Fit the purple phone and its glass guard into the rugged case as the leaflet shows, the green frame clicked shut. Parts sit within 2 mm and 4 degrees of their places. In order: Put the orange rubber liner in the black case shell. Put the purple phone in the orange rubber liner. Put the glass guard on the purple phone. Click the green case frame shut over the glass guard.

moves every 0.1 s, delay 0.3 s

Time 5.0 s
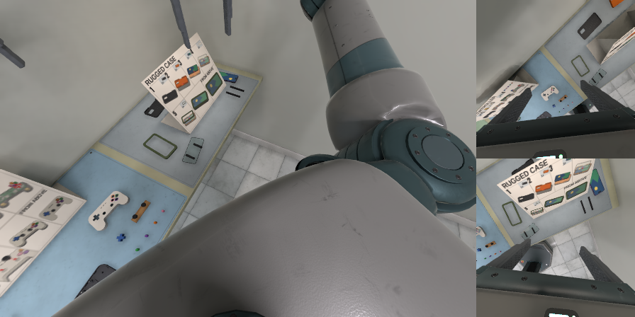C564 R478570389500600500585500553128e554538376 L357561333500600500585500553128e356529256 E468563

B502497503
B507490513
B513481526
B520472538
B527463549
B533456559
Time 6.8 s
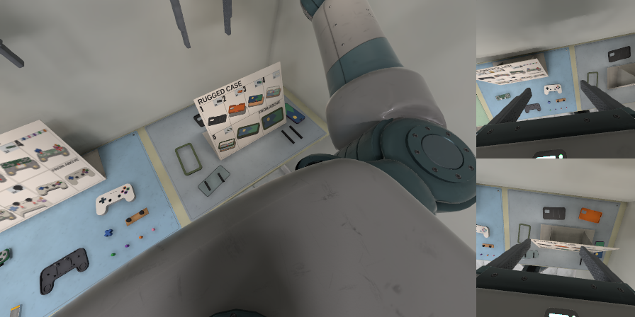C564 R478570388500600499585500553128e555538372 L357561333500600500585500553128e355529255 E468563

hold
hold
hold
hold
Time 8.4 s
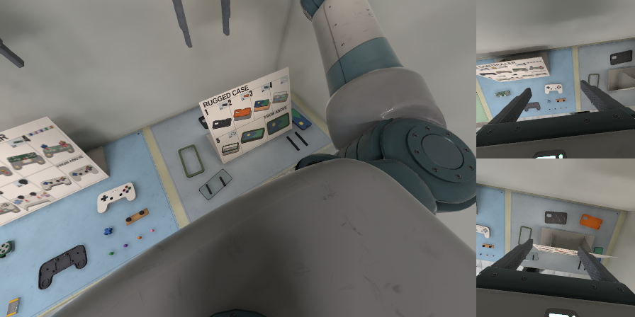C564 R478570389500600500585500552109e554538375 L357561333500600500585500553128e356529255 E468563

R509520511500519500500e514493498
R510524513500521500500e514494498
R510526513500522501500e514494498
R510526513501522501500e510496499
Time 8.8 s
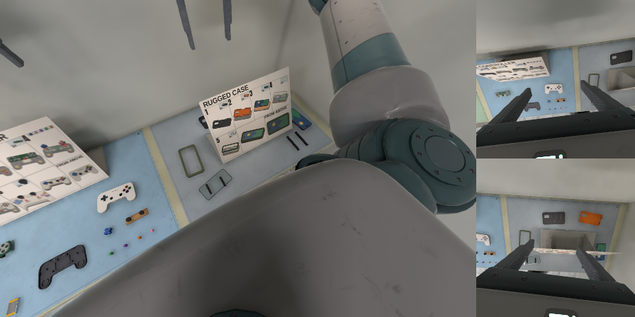C564 R479574391501600499591500541110e557535375 L357560333500600500585500553128e356529256 E468563

R509525513501522501500e510501499
R509525513501522500500
R510525514500522500500
R509526514500522500500
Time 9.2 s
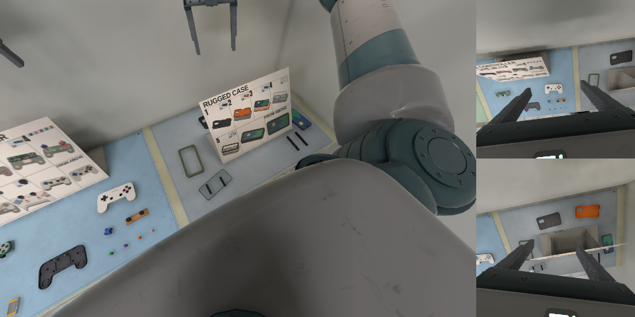C564 R482582395500600499598500520110e562533374 L357561333500600500585500553128e356529255 E468563

R509527514500522500500
R509526514500523500500
R510526513500523500500
R510525514501522500500
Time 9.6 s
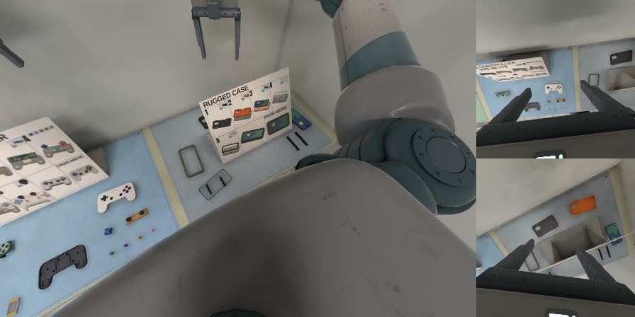C564 R485591400500600499600500495110e565536374 L357561333500600500585500553128e356529256 E468563

R509525514501522500500
R508525514501522501500
R508525514500522500500
R509526514500522500500
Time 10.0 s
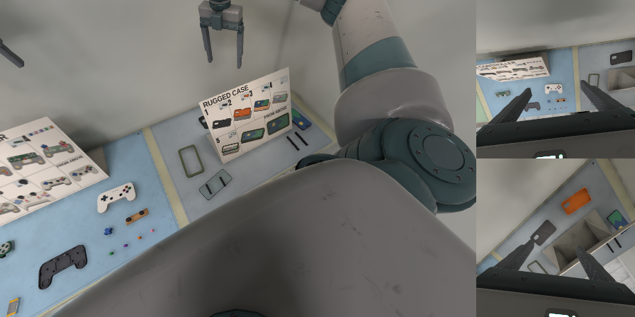C564 R488600405500600499595499469110e567540374 L357561333500600500585500553128e356529255 E468563

R510526513500522500500
R510526513501522500500
R509526513501522500500
R509525513501522500500
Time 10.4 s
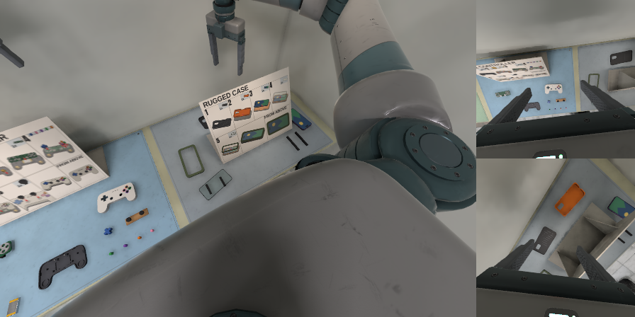C564 R491609411500600499583499444110e568544375 L357561333500600500585500553128e355529255 E468563

R509525513501522500500
R510524513501521500500
R509522512501520500500
R508519510500517501500
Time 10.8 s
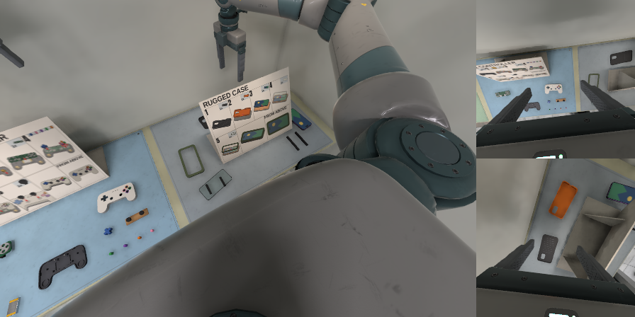C564 R493618415500600500566500425110e568549374 L357561333500600500585500553128e355529255 E468563

R506515508500514501500
R504511506500509500500
R502508503501506500500
hold
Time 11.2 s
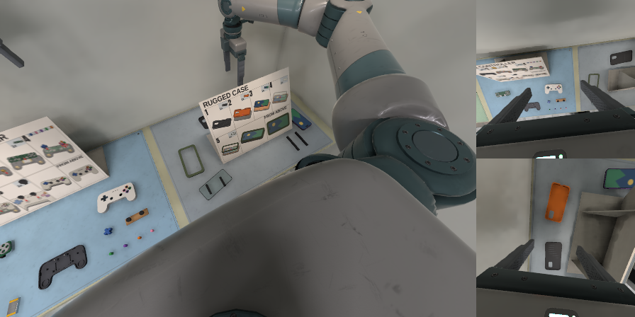C564 R496626420500600500548500412110e569553374 L357561333500600500585500553128e355529255 E468563

hold
R501499499
hold
hold
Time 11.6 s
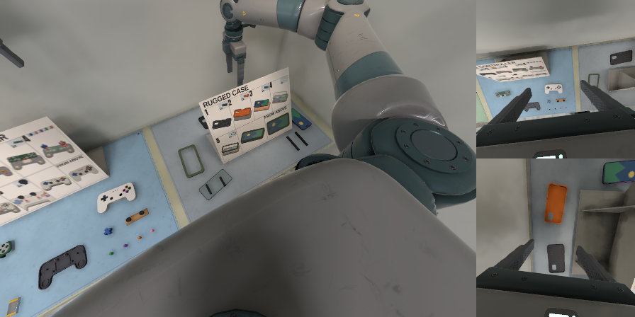C564 R497629421500600500541500409110e569554374 L357561333500600500585500553128e355529255 E468563

hold
hold
R500498498
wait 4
Re495493501
Re494484502
Re493478502
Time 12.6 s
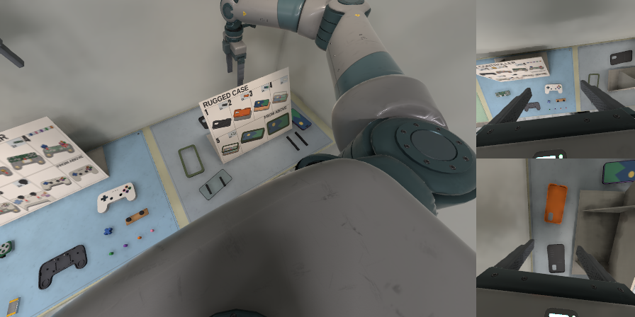C564 R497629421500600500541500409110e569554374 L357561333500600500585500553128e355529255 E468563

Re491476502 Le502500503
Re491474501
Re489474501
Re487474501
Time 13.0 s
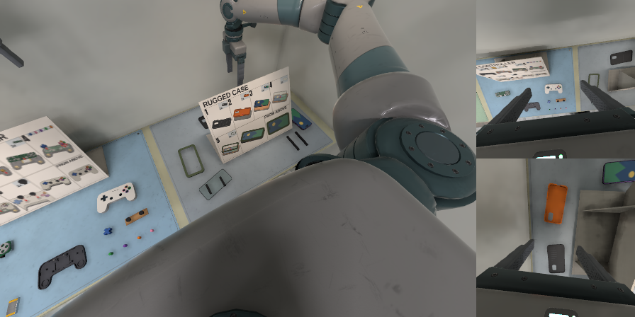C564 R497628421500600500541500409110e569550374 L357560333500600500585500553128e356529255 E468563

Re487475500
Re486476500
Re485475499
Re484477499
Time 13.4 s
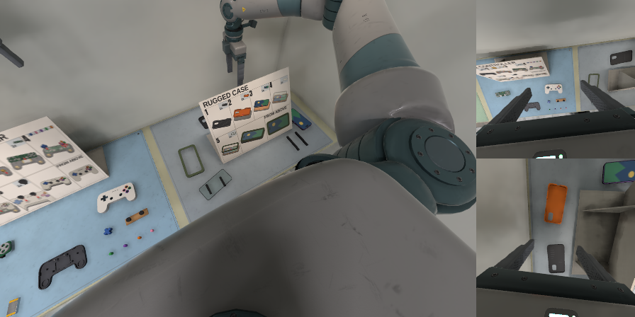C564 R497629421500600500541500409110e567541374 L357560333500600500585500553128e355528255 E468563

hold
R501498499
hold
hold
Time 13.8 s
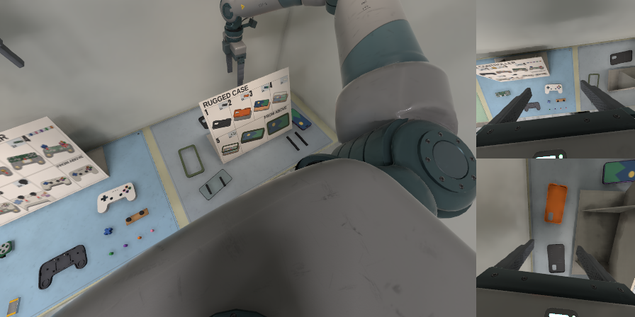C564 R497629421500600500541501409110e563532374 L357561333500600500585500553128e355528255 E468563

hold
R503501500500500500494
R506505501e500511502
R511512504e504518502
R517519508e505524503
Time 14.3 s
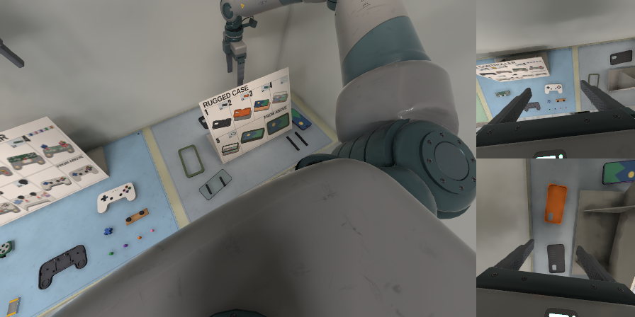C564 R497629421500600500541500409110e563530374 L357561333500600500585500553128e355528255 E468563

R524528514500501500500e505525502
R531535517
R533539519
R534540519500500500500
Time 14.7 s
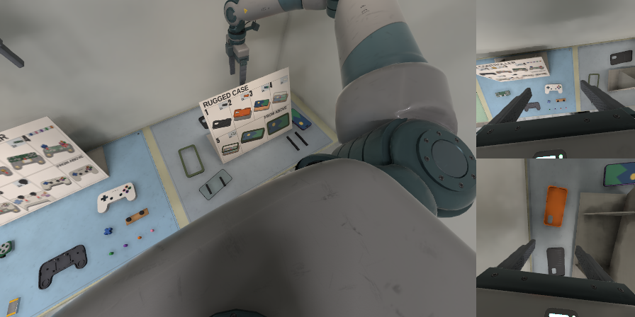C564 R501633423500600500541500409104e565534374 L357561333500600500585500553128e356528255 E468563

R533538518
R531536517
R527531515
R521525513
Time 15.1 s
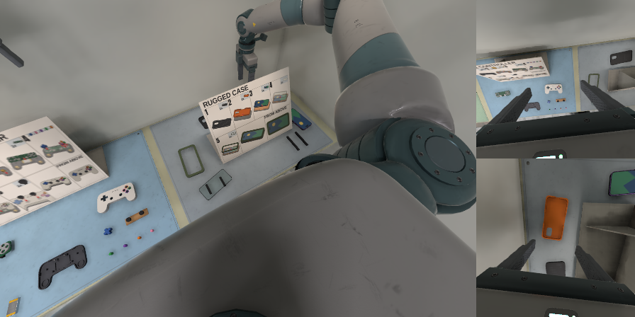C564 R511646430500600499541500409104e567542374 L357560333500600500585500553128e355528255 E468563

R515517510
R509510506
R505505502
R502501500
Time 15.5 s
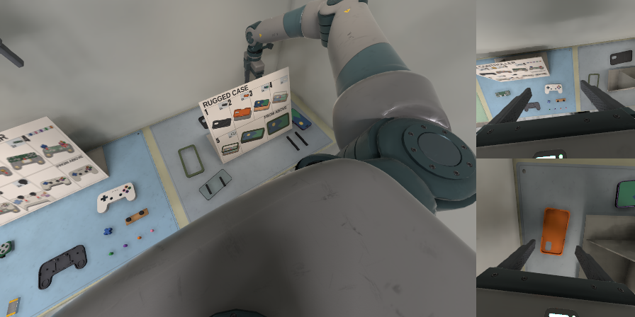C564 R520656435500600499540499409104e568551374 L357560333500600500585500553128e355528255 E468563

hold
hold
R500498499500501500494
R501499499
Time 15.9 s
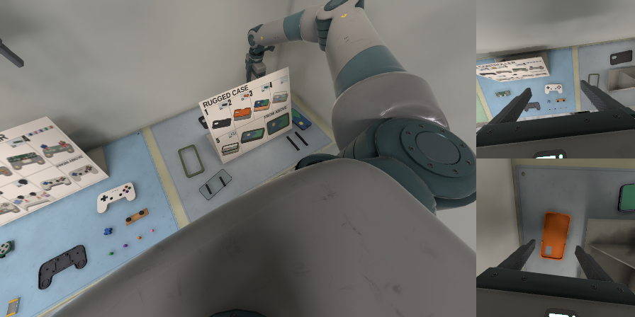C564 R521658436500600500541500409104e568553374 L357560333500600500585500553128e355528255 E468563

R501500500
R503502500
R504503501
R505503501
R505503502
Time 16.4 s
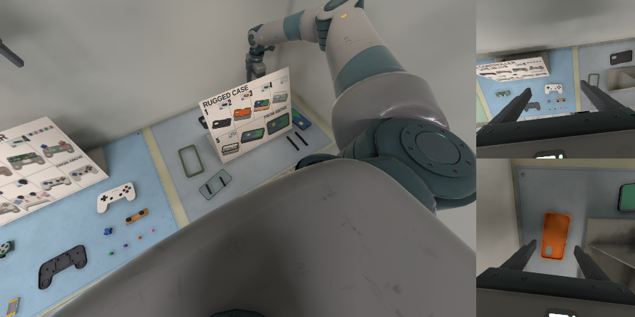C564 R522659437500600499540500408098e568553374 L357560333500600500585500553128e355528255 E468563

R505504502
R505504502
R505504501
R505503501
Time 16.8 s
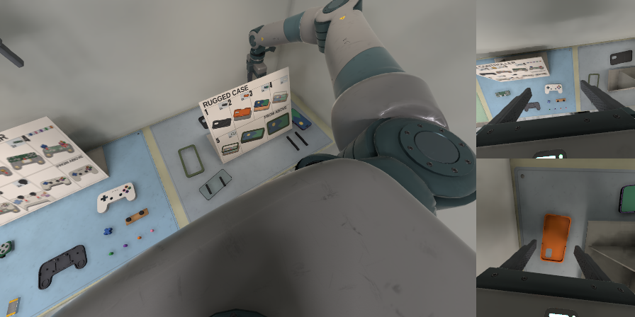C564 R523660438500600499540500408098e567555374 L357560333500600500585500553128e355528255 E468563

R504503501
R504504502
R504504502
R504504501
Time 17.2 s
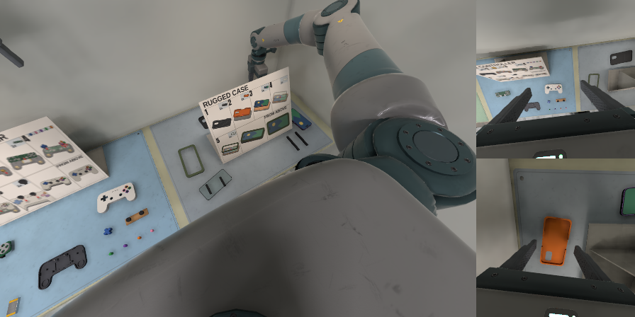C564 R524662439500600499540500408098e567556374 L357560333500600500585500553128e355528255 E468563

R504505501
R503505501
R503505501
R502505500
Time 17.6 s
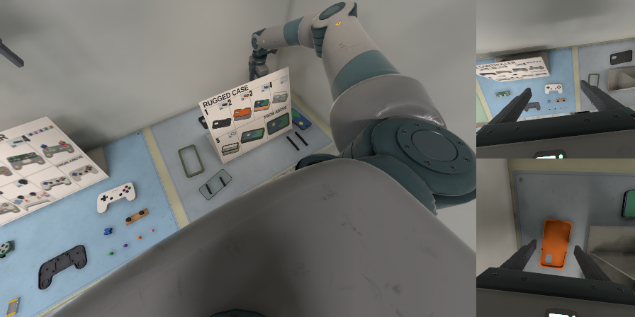C564 R526663440500600499540499408098e567558374 L357560333500600500585500553128e355528255 E468563

R502506499
R501506499
R501506499
R501506499
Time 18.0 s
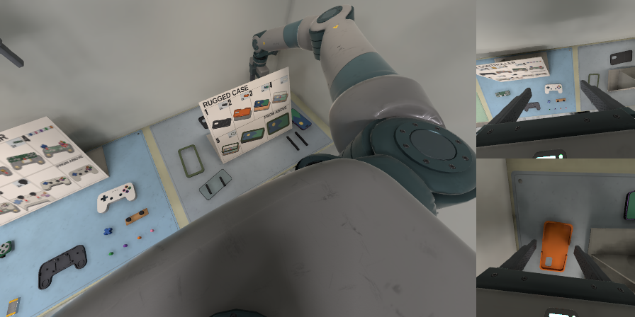C564 R527666440500600499540500408098e566560374 L357560333500600500585500553128e355528255 E468563

R501506499
R500506499
R500506498
R500506498
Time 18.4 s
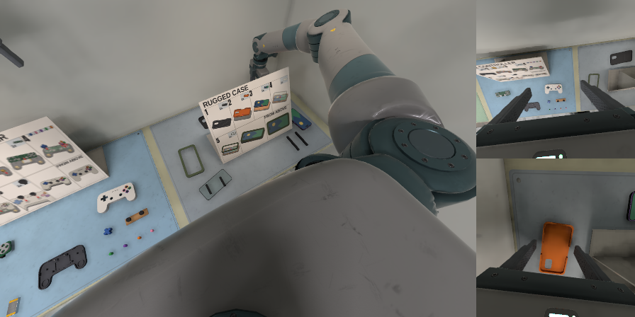C564 R527668441500600499540500408098e565561374 L357560333500600500585500553128e355528255 E468563

R500506498
R500505499
R500506499
R501506499
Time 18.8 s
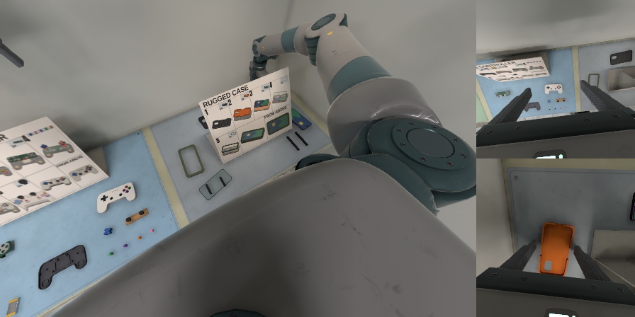C564 R527671441500600499540500408098e564563374 L357560333500600500585500553128e355528255 E468563

R501505498
R500503498
hold
hold
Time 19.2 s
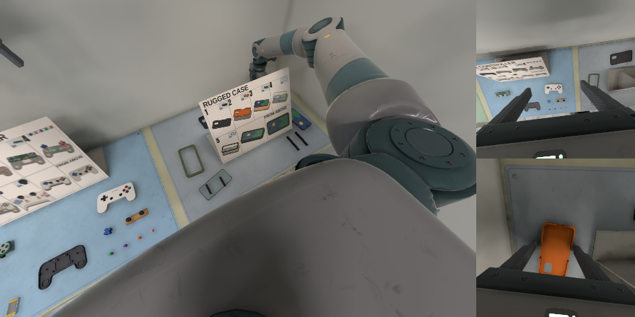C564 R527673441500600499540500408098e563565374 L357560333500600500585500553128e355528255 E468563

hold
hold
hold
R500498498
hold
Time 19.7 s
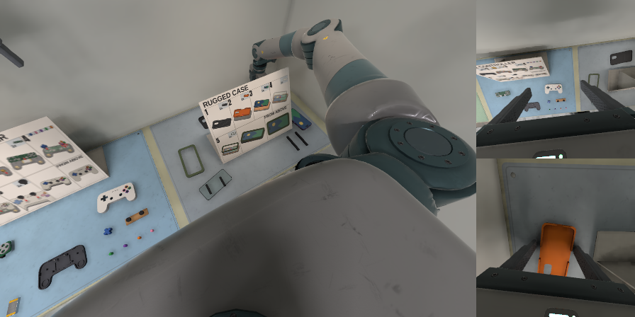C564 R527674441500600499540500408098e563566374 L357560333500600500585500553128e355528255 E468563

hold
R500498498501500500494
hold
R500498498500500500494
R501498498500500500494
R501498498500500500494
R500498498500500500494
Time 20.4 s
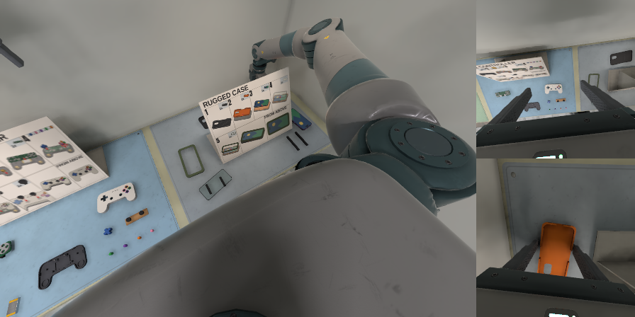C564 R527674440500600500540500408088e563566374 L357560333500600500585500553128e355528255 E468563

R500499499500500500494
hold
hold
R500499498500500500494
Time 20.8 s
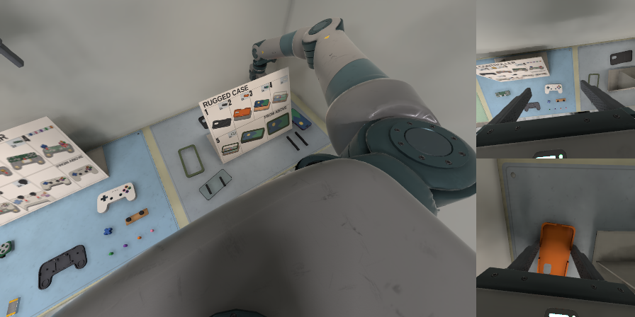C564 R527674440500600500540500408080e563566374 L357560333500600500585500553128e355528255 E468563

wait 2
R500495498
R500491498
R499484498
R497479497
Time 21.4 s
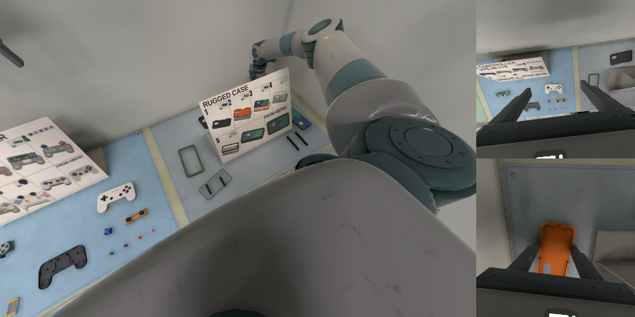C564 R527674440500600500540500408080e563566374 L357560333500600500585500553128e355528255 E468563

R491478493500499500500
R484480489500498500500e495485503
R474485483500497500500
R465488478500496500500
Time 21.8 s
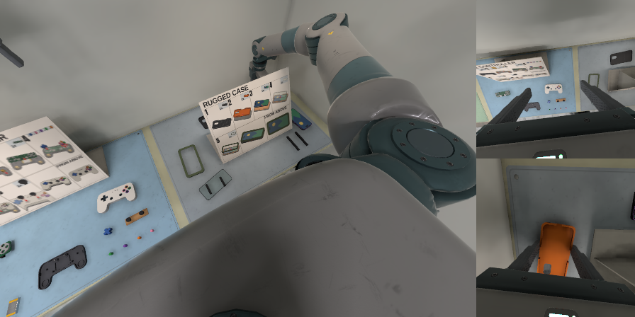C564 R527670440500600500540500408080e565563374 L357560333500600500585500553128e355528255 E468563

R460491475500496500500
R459493474500496500500
R462495474500496500500
R464497474500496500500
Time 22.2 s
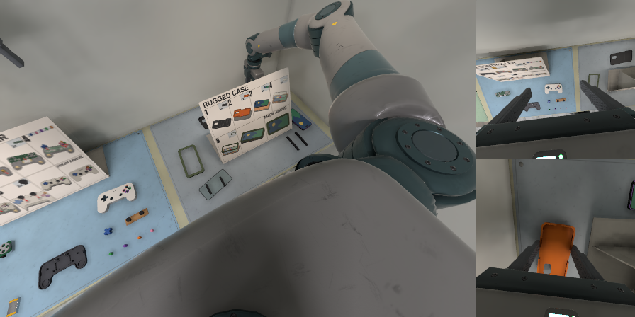C564 R518665435500600500543500410080e564557375 L357561333500600500585500553128e355528255 E468563

R465498474499495500500
R466500474499495500500
R466501476500495500500
R465503476500496500500e473499501
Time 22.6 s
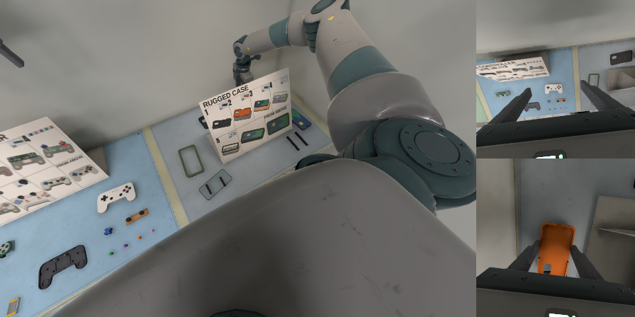C564 R507664428500600500547500412080e561555375 L357561333500600500585500553128e355528255 E468563

R465503477500496500500e473499500
R465503477500495501500
R468504478500496501500
R471506479500496500500
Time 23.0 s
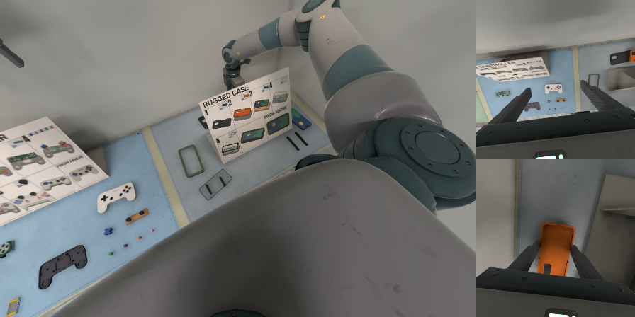C564 R495665420500600500551500414080e555554376 L357561333500600500585500553128e355528255 E468563

R475507482500497500500
R479506485500497500500
R485504489
R490502492
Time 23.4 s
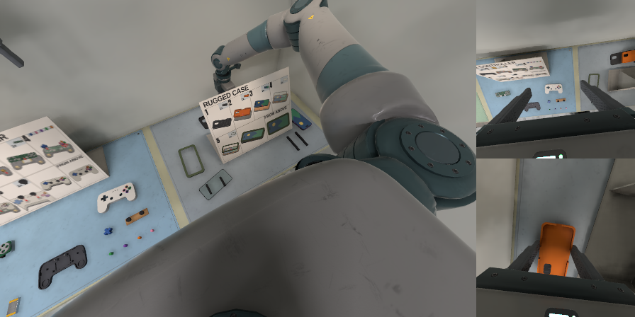C564 R485667413500600500555500417080e547554376 L357561333500600500585500553128e356528255 E468563

R495500495500499500500
hold
hold
hold
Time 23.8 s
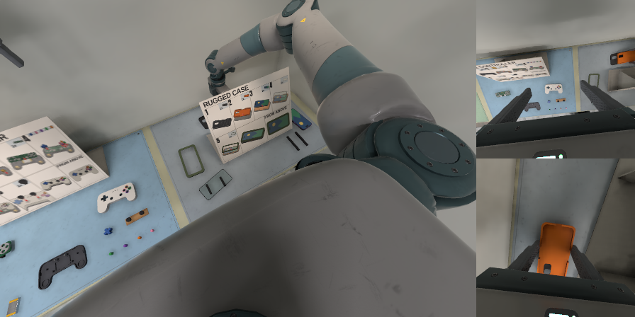C564 R479669409500600500557500418080e543555375 L357561333500600500585500553128e356528255 E468563

hold
hold
R501500499
R501500500
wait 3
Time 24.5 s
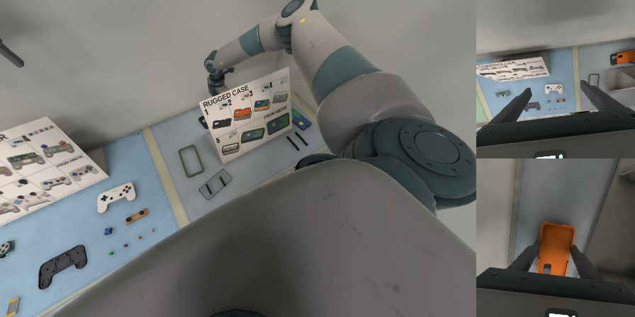C564 R478669409500600500558500419080e542555375 L357561333500600500585500553128e356528255 E468563

R500499498
R499499497
R496500495
R493501493
R490502491
R488503489501500501500
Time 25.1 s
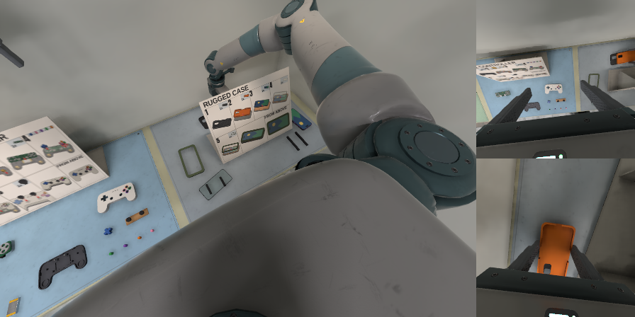C564 R478669409500600500558500419080e542556375 L357561333500600500585500553128e356528255 E468563

R489503490
R491502492
R494501494
R496500495
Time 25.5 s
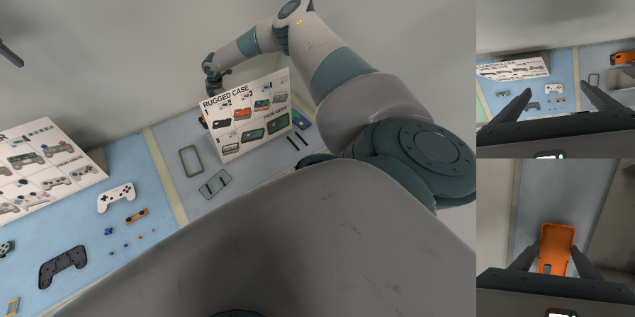C564 R475670406500600500558500419080e540556375 L357561333500600500585500553128e356528255 E468563

hold
R499499498
hold
hold
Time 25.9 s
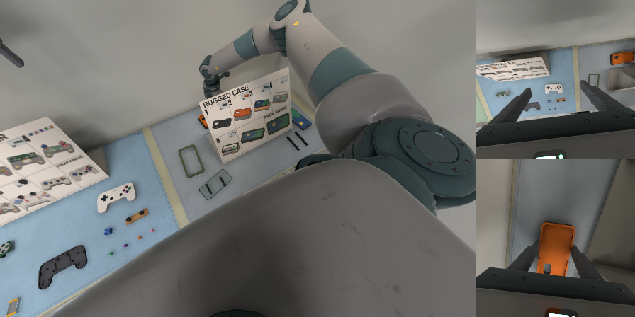C564 R472671404499600500558501419080e538556375 L357561333500600500585500553128e356528255 E468563

hold
R501499499
R501501499
R500502499
R500502499
R500501499
